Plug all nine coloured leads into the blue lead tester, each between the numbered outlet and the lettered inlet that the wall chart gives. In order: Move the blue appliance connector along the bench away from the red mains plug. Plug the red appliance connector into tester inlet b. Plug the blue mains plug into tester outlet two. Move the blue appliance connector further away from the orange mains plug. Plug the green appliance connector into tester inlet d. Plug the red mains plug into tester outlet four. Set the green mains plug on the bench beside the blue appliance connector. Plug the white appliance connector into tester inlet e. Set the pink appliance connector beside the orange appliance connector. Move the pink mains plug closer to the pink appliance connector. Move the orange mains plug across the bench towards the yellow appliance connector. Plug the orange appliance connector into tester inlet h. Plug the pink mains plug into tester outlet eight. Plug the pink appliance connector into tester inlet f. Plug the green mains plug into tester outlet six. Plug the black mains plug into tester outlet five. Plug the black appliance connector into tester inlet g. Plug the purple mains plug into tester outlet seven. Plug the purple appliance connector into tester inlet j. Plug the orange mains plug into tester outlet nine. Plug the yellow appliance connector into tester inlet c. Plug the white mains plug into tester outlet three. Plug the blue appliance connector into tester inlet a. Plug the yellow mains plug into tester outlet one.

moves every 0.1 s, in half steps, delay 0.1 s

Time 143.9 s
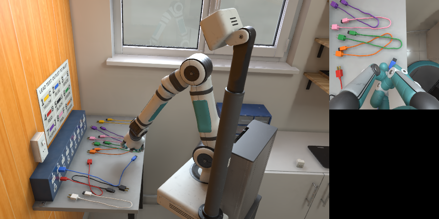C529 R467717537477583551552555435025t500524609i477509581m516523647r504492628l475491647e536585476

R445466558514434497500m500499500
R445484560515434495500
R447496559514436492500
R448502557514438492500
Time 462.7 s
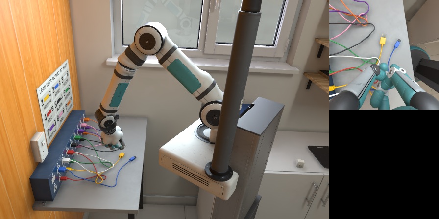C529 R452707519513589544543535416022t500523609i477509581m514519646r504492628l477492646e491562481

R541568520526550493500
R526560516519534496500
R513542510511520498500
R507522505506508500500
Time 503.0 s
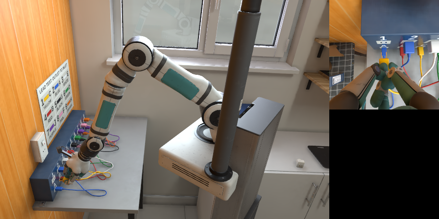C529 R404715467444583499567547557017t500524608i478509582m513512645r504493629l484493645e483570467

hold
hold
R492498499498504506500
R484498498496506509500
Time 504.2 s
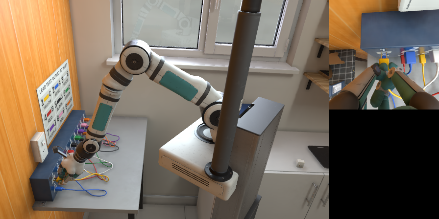C529 R398715467439579499566551555017t500524607i477509582m513512645r504493629l484493645e481573467

R496496500
hold
hold
R498496499
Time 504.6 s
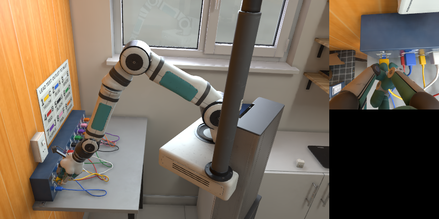C529 R397715467439579499566551555017t500524608i477509581m512513645r504493629l484494645e481574467

R496496500501500503500
R496496500501500515500
R498496499499500530500
R498496499501500537500
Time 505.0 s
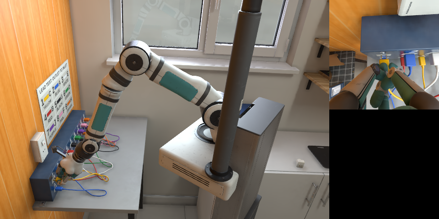C529 R396715467436577499564554555017t500523609i477509581m512513646r504492628l483495645e480574467

R497496501501500537500
R493496502500500523500
R487494499
R486492499
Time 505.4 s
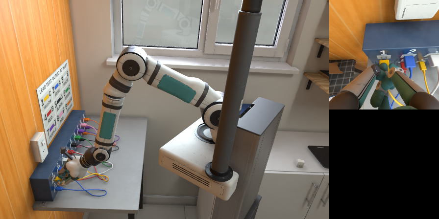C529 R396714467421561499551566555018t500524608i477509581m512515646r504493629l483496645e478579467

R485492501
hold
hold
Rm498498498l502501498
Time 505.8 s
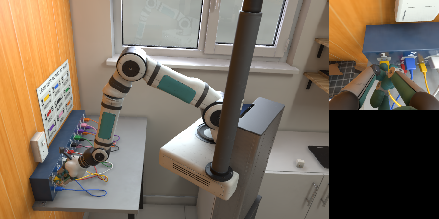C529 R395714467421561499551566555018t500524609i477509581m510516646r504492628l482498645e478579467

Rm505507500l490497499
Rm507509499l490496499
Rm507509499l490495498
Rm502501501l498497501
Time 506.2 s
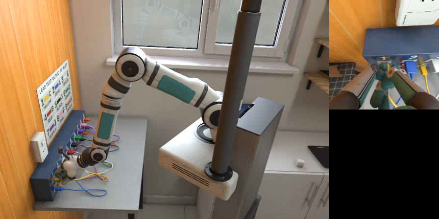C529 R393714467420561499550567555024t500523608i478509581m515523645r504492628l474495644e477580467

Rm498496501r508494489l503500502
Rm495492501r507494490
Rm497495501r505496493l504500501
Rm499498500r504496494
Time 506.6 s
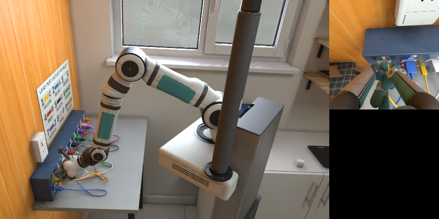C529 R393714467420560499550567555022t500524608i477509581m514520646r505492628l475494646e477580467

Rm501501500
Rl501499501
hold
R504498500
R513500501501498496500
R521502502504496491500
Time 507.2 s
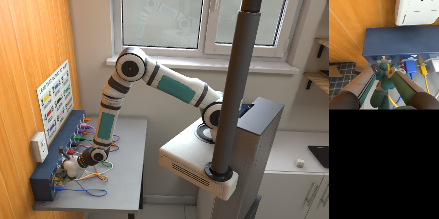C529 R394714467420561499550566555022t500523608i478509581m514520647r504492628l477493647e477580467

R525504501504498489500r505495492
R525506501502498488500r505496493
R525508501502498488500r504496494
R525508501504498489500
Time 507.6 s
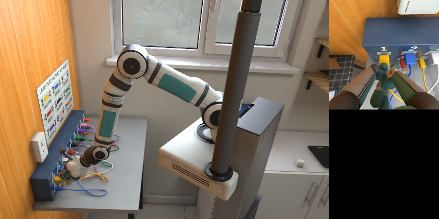C529 R399716467426567499554560558022t500524608i477509581m514520647r504492628l477493647e479577467

R517504500
hold
hold
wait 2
Rm494491500l510503500
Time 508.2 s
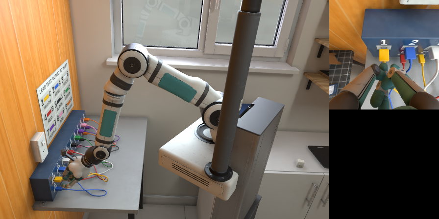C529 R401717467429570500556557559022t500523608i478509581m514520647r504492628l477493647e479576467

Rm487482488l521507488
Rm487482488l521507488
Rm488483486l520506486
Rm488485484l518506484
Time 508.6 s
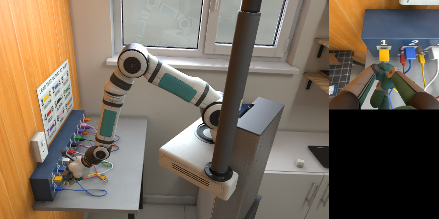C529 R401717467429570500556557559011t500523609i477509581m506506640r504492628l492497640e479576467

hold
Rm488486485
Rm487486484l517508484
hold
hold
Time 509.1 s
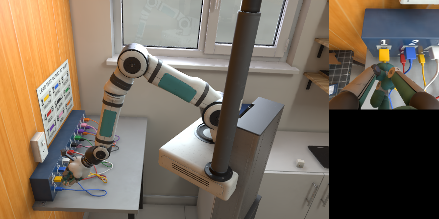C529 R401717467429570500556557559011t500524608i477509581m506504639r504492628l494495639e479576467

R494496500
R487494501
R483494500500500500500
R477492500m488486484r504496494
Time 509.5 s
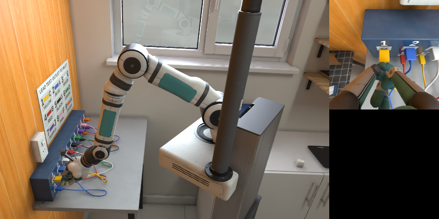C529 R400717467429571500557557559010t500524607i478509581m505504638r504492628l494496639e479577467

R472492500l517508484
R468492500
R463492501m490485484
R461492500l518506485
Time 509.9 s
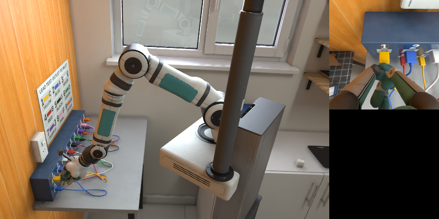C529 R398717467430571500557556559011t500524608i477509581m503507638r504493628l492498638e479577467

R460490504
R455488504
R449488504
R445488502
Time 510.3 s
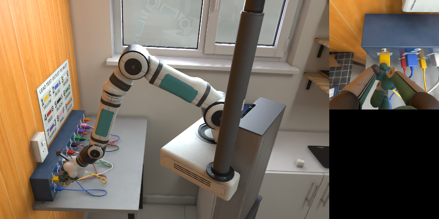C529 R397717467431572500558556560012t500524607i478509581m499509635r504493629l490504636e478578467

R445488502l517500490
R452490503
R469492503
R490496505
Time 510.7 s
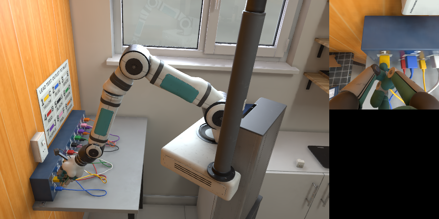C529 R396716467431573500558555559014t500524608i477509581m497512634r504492628l488507635e478578467

R507498503
R520500504
R518498505
hold
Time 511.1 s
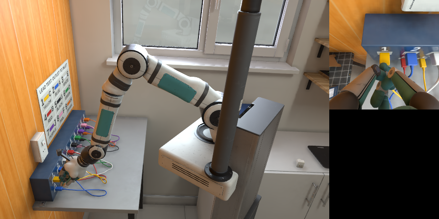C529 R398717467430571500557557559011t500524607i477509581m501508636r504492627l491502637e479577467

hold
R506494502
Rm500497503l503499503
Rm512514510l485493510
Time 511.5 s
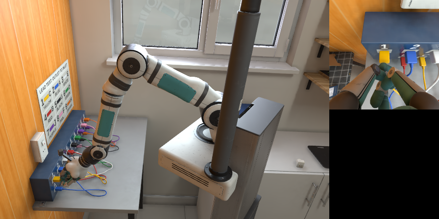C529 R399717467429571500557557559010t500524608i477509581m502505636r504491627l493499637e479577467

Rl485494508
Rm508512505
Rl494498502
hold
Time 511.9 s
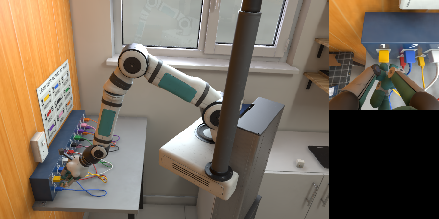C529 R399716467429571500557557559020t500524608i477509581m513517646r504492629l479493646e479577467

hold
hold
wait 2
R511484500
R523466500
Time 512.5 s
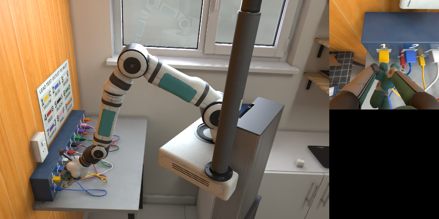C529 R399716467429571500557557559022t500523610i477509581m514520646r504492628l477493647e479577467

R538444502
R551428502
R559418502
R564416501
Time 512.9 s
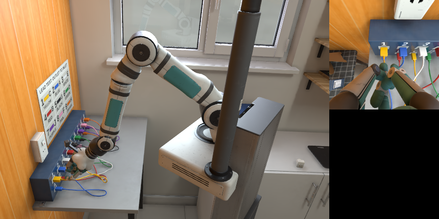C529 R408703467429570500557557559022t500524608i478509581m514520646r504492628l477493647e486566467

R564418501
R561420502
R558424501
R551430501
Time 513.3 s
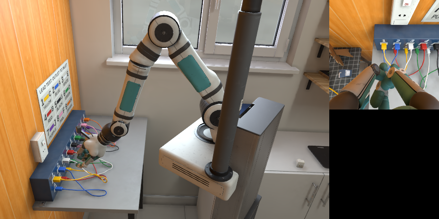C529 R422685467429570500557557559022t500523609i477509581m514520646r504492628l477493647e504549467

R540448501
R527466502
R513484501
hold
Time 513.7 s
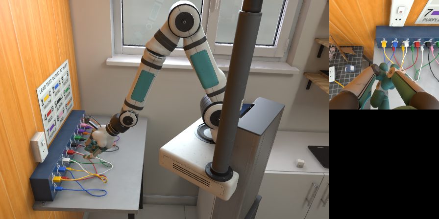C529 R429675467429570500557557559022t500524608i478509581m514520646r504492628l477493647e518540467

R502498501
hold
Rt500493513i511495538m496494500r490515515l507502500
Rt500462536i541487565m498497500r485522517l504501500
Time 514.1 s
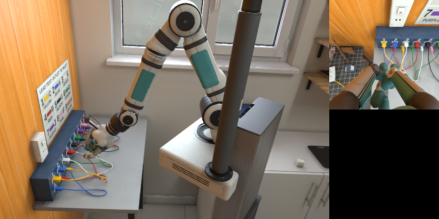C529 R429675467429571500557557559021t500523609i477509582m514520646r504492629l477493647e519540467

Rt500458533i542485559m500501500r484525515l499500500
Rt500468518i545485540m504505500r493516505l494498500
Rt500482505i531489515m506508500r493514502l491497500
Rt500487501i520493505m507509500r492512501l489496500
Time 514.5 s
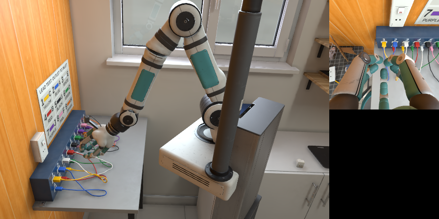C529 R429675467429571500557557559027t500481645i516495643m514520646r487517645l477493647e519540467

Rt500485501i516495502m507509500r492512501l489496500
Rt500487500i514496501m507509500r493511500l489496500
Rt500486500i513496500m507510500r493510500l489496500
Rt500487500i512496500m507510500r493510500l489496500
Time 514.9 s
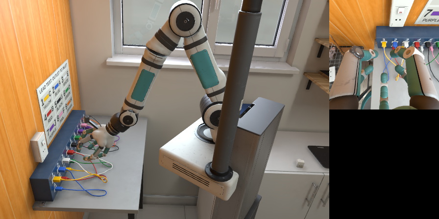C529 R429675467429571500557557559059t500463646i536488646m522531646r478531646l464488647e519540467

Rt500487500i512496500m507510500r493510500l489497500
Rt500488500i511496500m507509500r493509500l489497500
Rt500489500i511496500m507509500r493509500l489497500
Rt500489500i511497500m507509500r493509500l488496500
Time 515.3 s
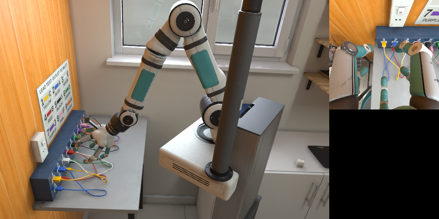C529 R429675467429571500557557559089t500447646i550484646m531542647r469542647l451484647e519540467

Rt500489500i511497500m507510500r493510500l488496500
Rt500489500i511497500m507510500r493510500l489496500
Rt500489500i511496500m507510500r493510500l489496500
Rt500491500i511496500m506509500r493509500l489496500
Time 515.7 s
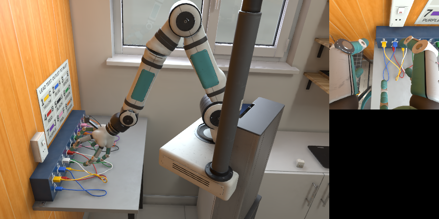C529 R429675467429571500557557559118t500433647i563480647m539554647r461554647l437479647e519540467

Rt500490500i511496500m506509500r494509500l489497499
Rt500490500i511496500m506509500r494509500l489497499
Rt500491501i511497500m507509500r494509500l489497500
Rt500491501i510497500m505507500r495507500l490497500
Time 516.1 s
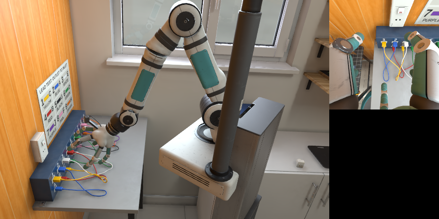C529 R429675467429571500557557559146t500419647i577475647m548566647r453566647l423475647e519540467

Rm504506500r496506500l494498500
Rt500497500i503499500m502503500
Rt500496499r499501500
Rt500498499
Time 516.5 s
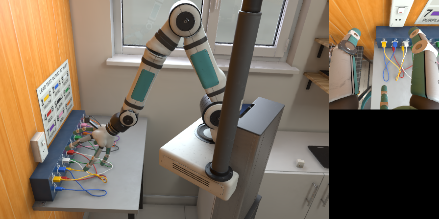C529 R429675467429571500557557559158t500412647i586472647m553573647r447573647l415473647e519540467

hold
hold
hold
hold
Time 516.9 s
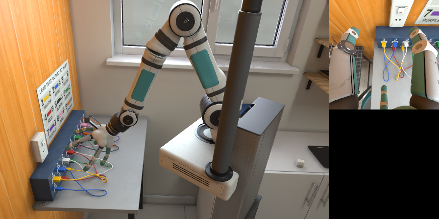C529 R429675467429571500557557559158t500410647i586472647m553573647r447573647l415472647e519540467

hold
hold
hold
hold
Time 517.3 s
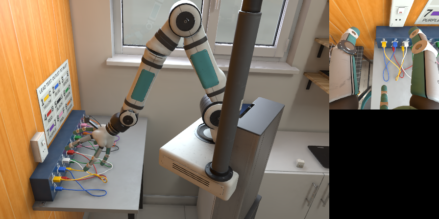C529 R429675467429571500557557559158t500410647i586472647m553573647r447573647l415473647e519540467

done
